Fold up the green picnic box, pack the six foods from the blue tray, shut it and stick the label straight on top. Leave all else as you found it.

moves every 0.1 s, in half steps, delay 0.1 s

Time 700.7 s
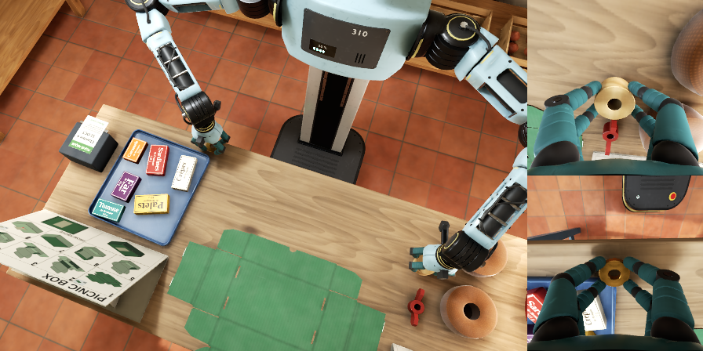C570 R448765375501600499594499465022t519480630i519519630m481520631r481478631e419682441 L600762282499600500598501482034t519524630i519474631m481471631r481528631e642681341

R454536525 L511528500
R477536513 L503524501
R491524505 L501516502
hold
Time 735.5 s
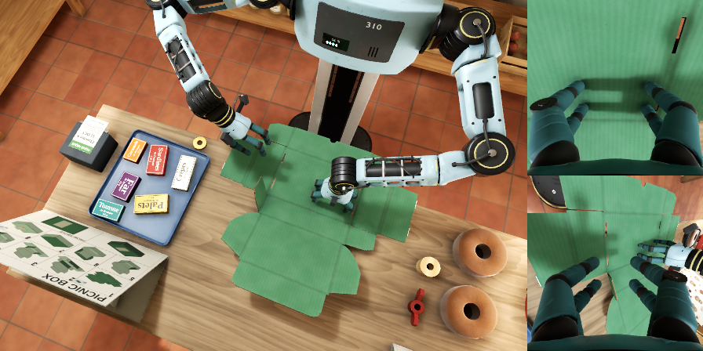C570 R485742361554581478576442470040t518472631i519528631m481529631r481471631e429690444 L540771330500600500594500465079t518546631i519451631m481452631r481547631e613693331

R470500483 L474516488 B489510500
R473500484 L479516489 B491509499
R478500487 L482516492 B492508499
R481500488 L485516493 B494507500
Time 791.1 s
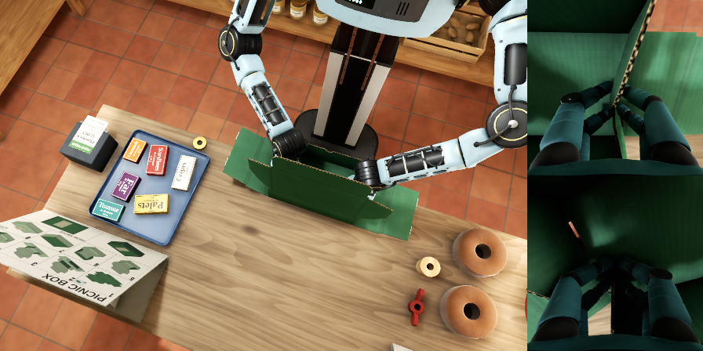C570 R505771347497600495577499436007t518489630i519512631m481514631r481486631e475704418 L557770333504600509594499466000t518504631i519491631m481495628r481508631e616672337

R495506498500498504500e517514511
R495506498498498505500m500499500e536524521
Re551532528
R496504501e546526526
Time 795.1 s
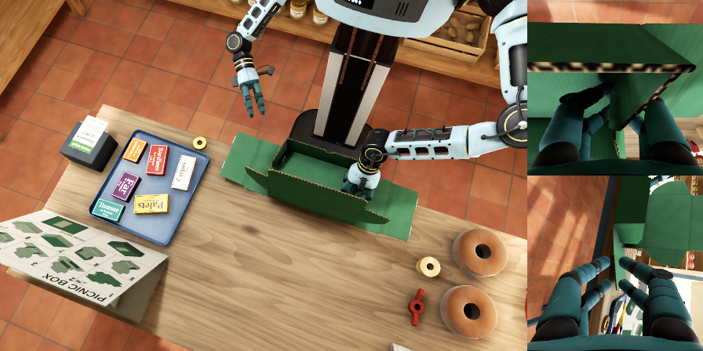C570 R484763402525531408508405470010t519486631i519513631m481513631r481487631e518697486 L557770334490596472594500466000t518504630i519491630m481495629r481509632e622672338

R496506495498502501500t499483500i500518500m500518500r500483500 L498504501504500499500
R487526488491508499500t500480500i500520500m500521500r500480500 L500498500
R475552479482516498500i500516500m500516500 L504494499
R467576474475524496500 L509490496
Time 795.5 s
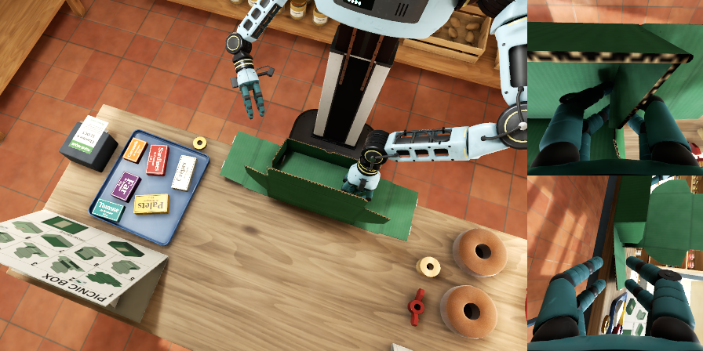C570 R483764401524530408507405471037t518473632i519526631m481526631r481474632e518698485 L557770334491596475594500466000t518504630i519491630m481494629r481508632e622671338

R464586466471528496500 L514488497
R467584459473528495500 L518490496
R472572448477526496500 L519492493498500501500
R485550442486518497500 L513494495
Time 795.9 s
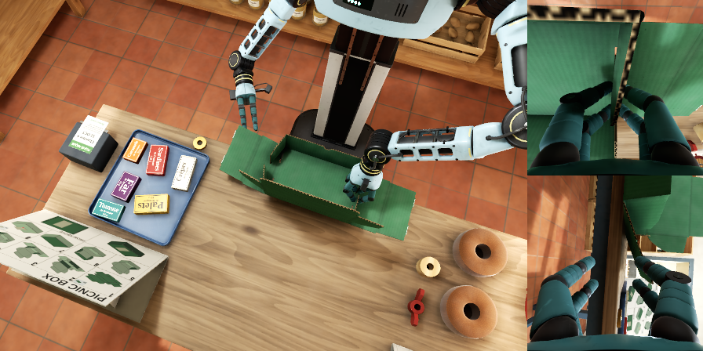C570 R477777396511514402502401486052t519466632i519534631m481534631r481466631e513709469 L559768333491596474594500466000t518504630i519491630m481494629r481508632e625670337

R493524441496508500500
R502494454504496500500 L504498500498500501500
R505470473509486501500
R505454485511480500500
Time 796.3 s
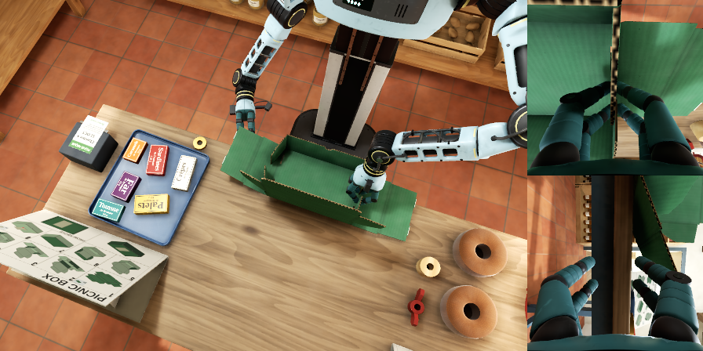C570 R475782386504508400500400492052t519466632i519534631m481534631r481466631e509713458 L560767332491596474594500466000t519504630i519491630m481494629r481508632e627669338

R505446492511476502500
R509446490514470503500e489482555
R514448486517464504500e471482554
R518450480519458506500
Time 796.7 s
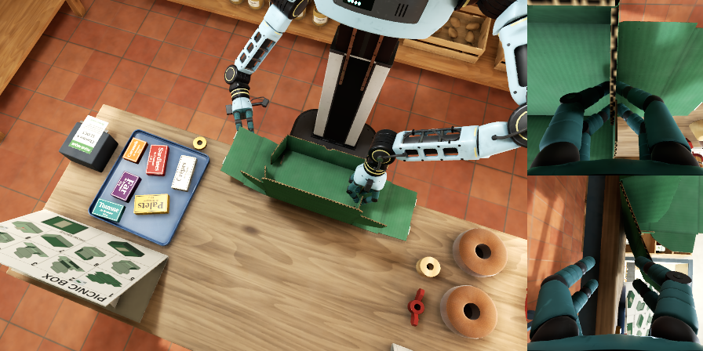C570 R476774383517515403503401485052t519466632i519534631m481534631r481466631e510710466 L560767332491596473594500466000t519504630i519491630m481494629r481508632e627669338

R523454475519452506500
R525460469520450508500
R526466467518450508500
R519478476513464506500
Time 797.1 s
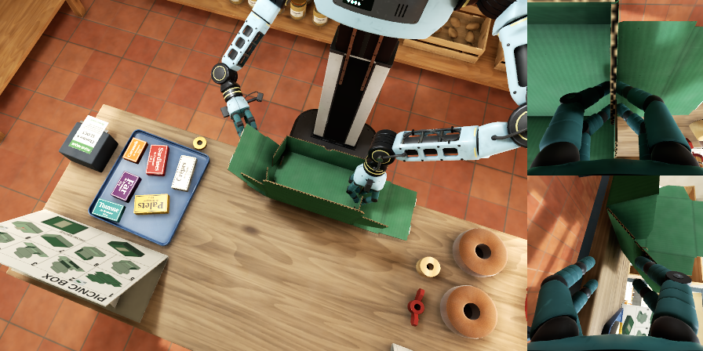C570 R480767379540527412511404476052t519466632i519534631m481534631r481466631e501708472 L560767332491596474594500466000t519504630i519491630m481494629r481508632e627669338

hold
R504496499503492501500
hold
hold
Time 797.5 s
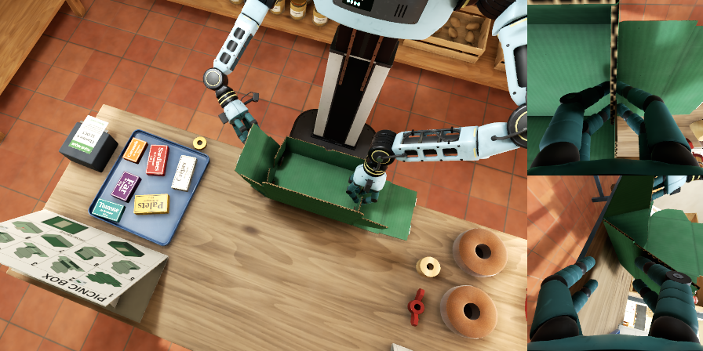C570 R482764376552533422518406472052t519466632i519534631m481534631r481466631e494708472 L560767332491596474594500466000t519504630i519491630m481494629r481508632e627669338

hold
hold
hold
R504498505 L503498503
hold
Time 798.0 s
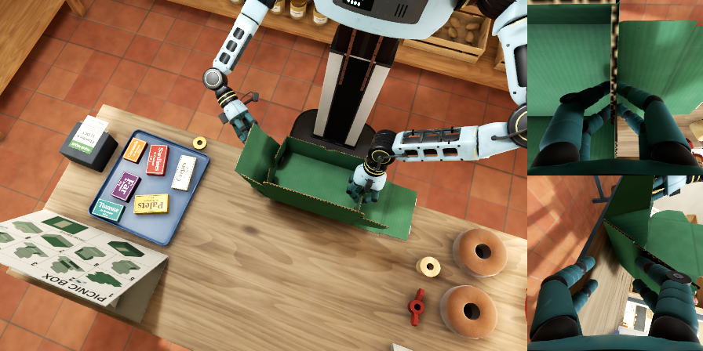C570 R482764376553533422518406472052t519466632i519534631m481534631r481466631e494708471 L560767332491596474594500466000t519504630i519491630m481494629r481508632e627669338

Ri500501499 Li500524487m500518491
hold
hold
L496502506496500501500m501518490r501477487
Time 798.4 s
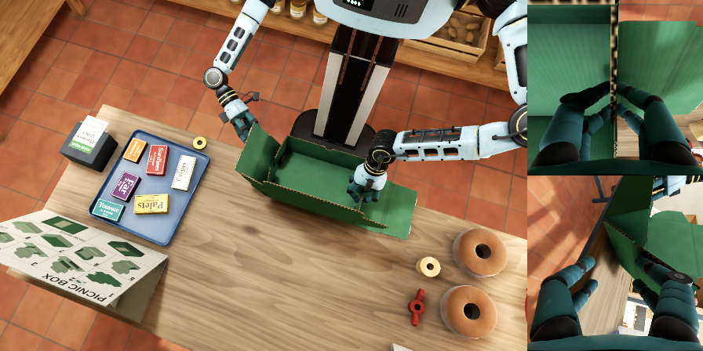C570 R483764377553533422518406472052t519466632i519534630m481534631r481466631e495707472 L561767332491596474594500466000t519504630i519491630m481494630r481508632e627669338

L490506508493498503500
L485508512489498504500
Ri500502501 L483510511489498504500
L485510510491500504500
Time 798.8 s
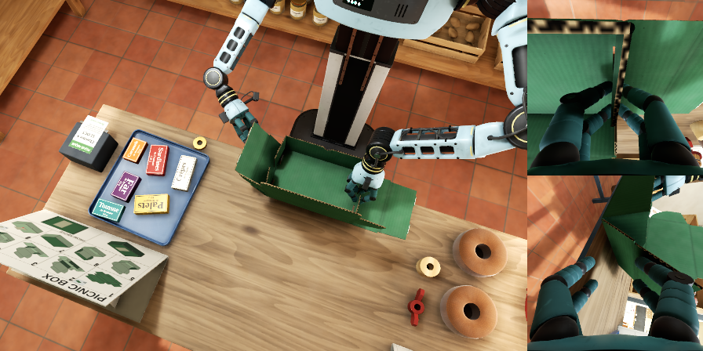C570 R482764377553533422518406472052t519466632i519534630m481534631r481466631e495707472 L559768333490595470594500467000t518504630i519491630m481494630r481508632e626671338

R504498499500498500500 L488514509
R511492485503488501500 L493516505496500501500
R521484471503474503500 L499518503e488508502
R530478459507464506500
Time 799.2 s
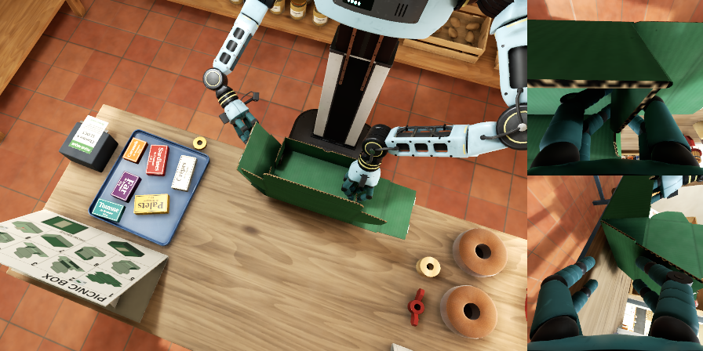C570 R484763376555534424519406472053t519466632i519535631m481534631r481466631e494707471 L557769334489594467594499467000t518505630i519492630m481494630r481508632e624673339

R537474456507458508500 Li500521489r500475486
R539470456507456508500
R541468457508454510500
R540468459511454513500i500501501
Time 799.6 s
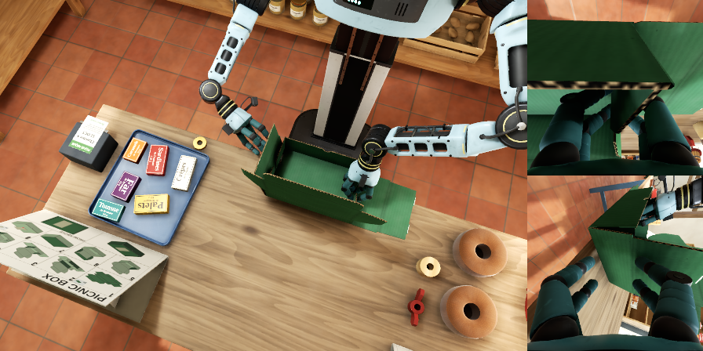C570 R490759369570539440529408475052t519466632i519534631m481534631r481466631e486708465 L557769334489594467594499467000t518505630i519492630m481494630r481508632e623673338

R541470461514452520500
R541470466517454528500i500501500
R541472466518458536500i500503500
R543474467521472544500
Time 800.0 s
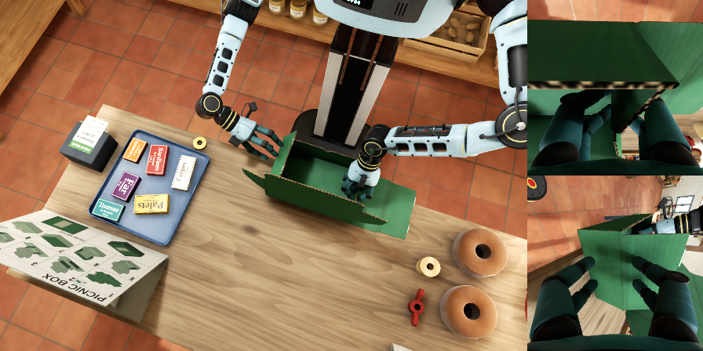C570 R496754364578551464546414478047t519466632i519529631m481534631r481466631e477708455 L557769334489594467594499467000t518505630i519492630m481494630r481508632e623673338

R545476466519486546500i500507501
R534484477513496536500i500507501
R520490486
Ri500500499
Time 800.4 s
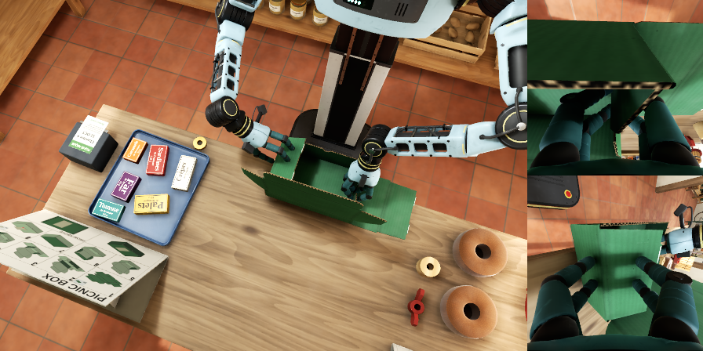C570 R502751359567571477567430476054t519466632i519536631m481533631r481466631e472706448 L557769334489594467594499467000t518505630i519492630m481494630r481508632e623673338

Ri500498500
hold
hold
R504500494i500499500m500502501 L500518500506500498500
R507502491499500503500 L500518500513500495500
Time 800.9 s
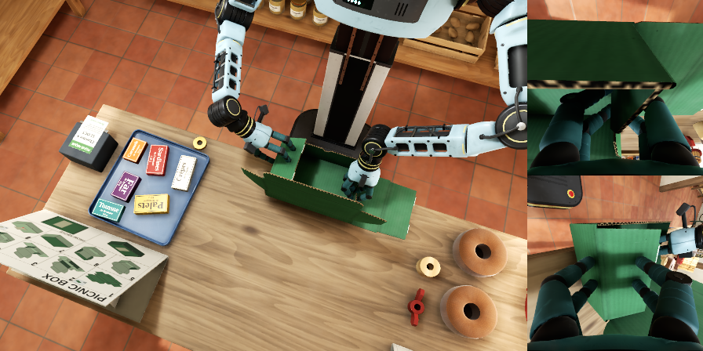C570 R502751359566572477568431475053t519465632i519535631m481533631r481466631e472706448 L557769334489594467594499467000t518505630i519492630m481494630r481508632e623673338

R511512489505500519500 L500520500521500494500
R512526487512500538500 L500522500523500493500
R513540484519500551500m500501500 L502520499518500496500
R508548482521500556500t499501500
